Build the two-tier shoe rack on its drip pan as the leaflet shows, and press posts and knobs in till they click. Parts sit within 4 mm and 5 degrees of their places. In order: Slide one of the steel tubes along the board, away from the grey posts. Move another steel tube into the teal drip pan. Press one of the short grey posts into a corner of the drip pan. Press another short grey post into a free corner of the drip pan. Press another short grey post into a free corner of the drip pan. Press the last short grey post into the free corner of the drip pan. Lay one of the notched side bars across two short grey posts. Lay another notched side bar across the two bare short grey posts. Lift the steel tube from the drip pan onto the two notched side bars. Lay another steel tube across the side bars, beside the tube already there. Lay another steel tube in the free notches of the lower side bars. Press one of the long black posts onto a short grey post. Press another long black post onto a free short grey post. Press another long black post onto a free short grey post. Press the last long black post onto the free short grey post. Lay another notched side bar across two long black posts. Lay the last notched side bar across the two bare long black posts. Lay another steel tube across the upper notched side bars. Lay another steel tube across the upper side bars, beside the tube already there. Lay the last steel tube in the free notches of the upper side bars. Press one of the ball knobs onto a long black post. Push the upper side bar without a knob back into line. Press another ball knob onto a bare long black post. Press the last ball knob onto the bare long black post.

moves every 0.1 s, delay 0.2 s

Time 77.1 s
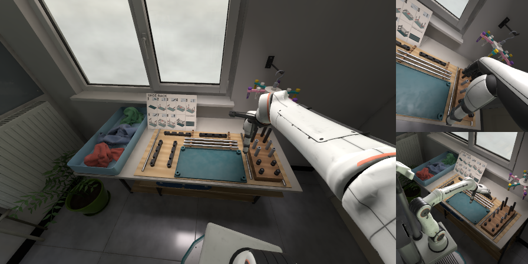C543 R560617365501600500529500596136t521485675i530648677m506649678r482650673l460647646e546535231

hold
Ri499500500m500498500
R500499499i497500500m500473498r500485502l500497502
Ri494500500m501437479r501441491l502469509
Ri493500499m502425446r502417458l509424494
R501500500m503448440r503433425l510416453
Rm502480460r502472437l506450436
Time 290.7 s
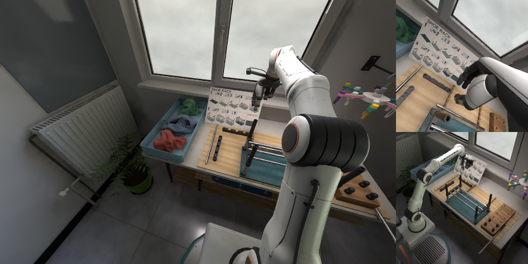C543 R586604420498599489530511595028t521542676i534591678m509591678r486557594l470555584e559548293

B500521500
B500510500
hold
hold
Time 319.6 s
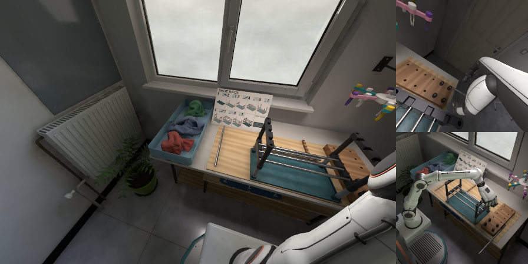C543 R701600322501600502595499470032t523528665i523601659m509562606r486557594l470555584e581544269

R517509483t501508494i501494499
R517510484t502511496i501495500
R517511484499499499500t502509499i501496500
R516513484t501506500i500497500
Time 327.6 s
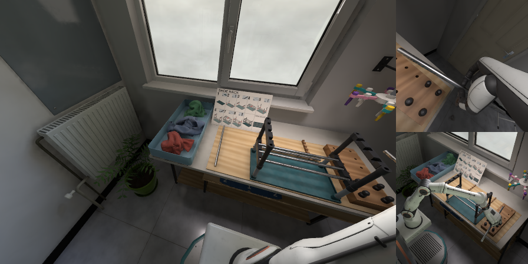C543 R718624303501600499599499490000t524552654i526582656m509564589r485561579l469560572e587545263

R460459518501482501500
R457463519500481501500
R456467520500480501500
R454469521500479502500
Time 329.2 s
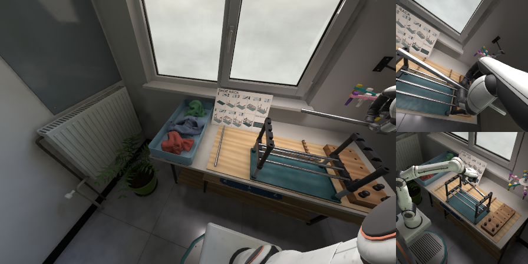C543 R642575338501600499544500590000t524552654i526582656m509564589r485561579l469560572e549534248

R484540507501492502500
R492548504501496502500
R497549501
R499542500
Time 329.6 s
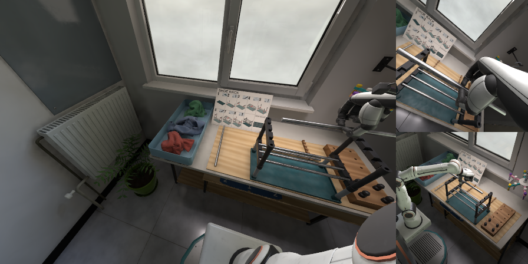C543 R633589342501600499530501595000t524552654i526582656m509564589r485561579l469560572e547534247

R500532499500500500500
R500523499
R500514499
R499506499
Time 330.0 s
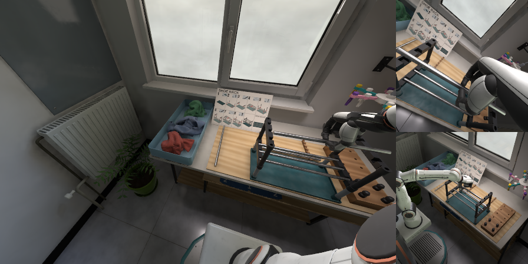C543 R633606342500600499530501596000t524552654i526582656m509564589r485561579l469560572e547534247

hold
R500499500
hold
hold
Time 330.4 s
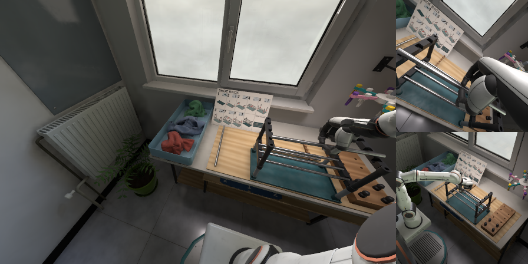C543 R633609342500600499530501596000t524552654i526582656m509564589r485561579l469560572e547534247

hold
R499503499500502500500
R499507499500503500500
R499509499t503512494
R499509500500501500500
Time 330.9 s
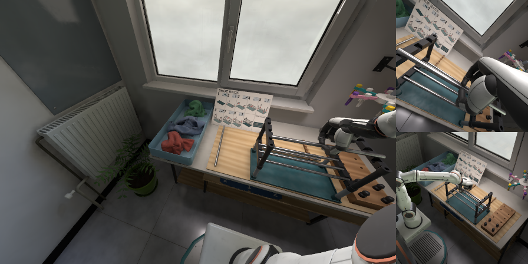C543 R633611342500600499532501595000t524552654i526582656m509564589r485561579l469560572e547534247

R500509500
R500508499
R500505499
hold
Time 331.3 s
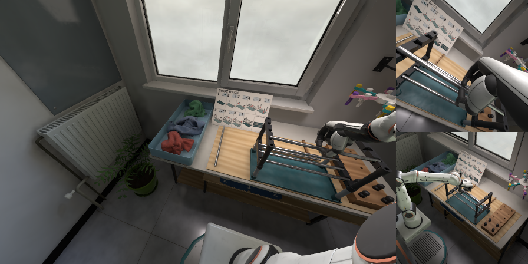C543 R633615342500600499533501595000t525552654i526582656m509564589r485561579l469560572e547534247

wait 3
Rt501506497i501494497
R499500500t499500500i500499500
Rt500499500i500501500
R500500499t501499500i500502500
Rt501498500i500502500
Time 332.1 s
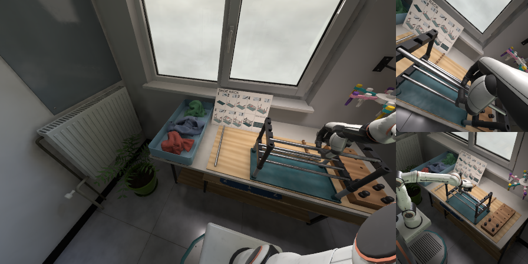C543 R632615343500600499533501595001t524550654i526583656m509564589r485561579l469560572e547534247

hold
R499498500i500501500
R499494500
R500483500m500499503r500499502l500499502
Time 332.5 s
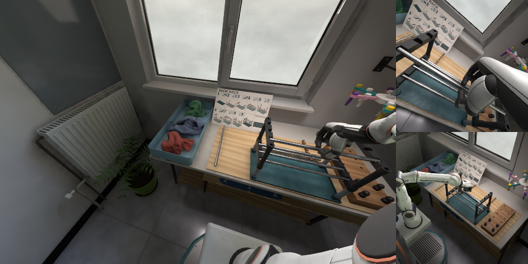C543 R633615342500600499533501595004t525548654i526585656m509564589r485561579l469560572e547534247

R500472500t500499500m500499508r501498506l500498505
R501466503i500501500m500499508r501499504l501496506
R503468507498500501500m500500509r501498508l500499505
R505483514496499501500m500500508r500498507l500501504
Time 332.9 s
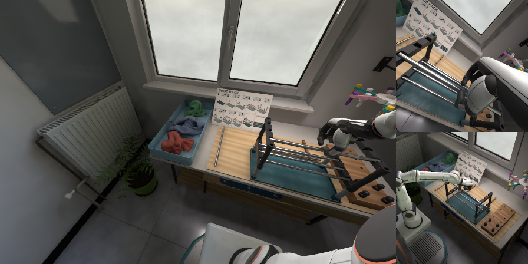C543 R633607343500600499533501594005t525548654i526585656m509562595r486559584l469558576e546534246

R506500521496499501500m500499505r499499507l500501504
R508520528495500502500m500500503r499500503
R510535533493500503500m500500502r500500502
R512546536493499503500l501499501
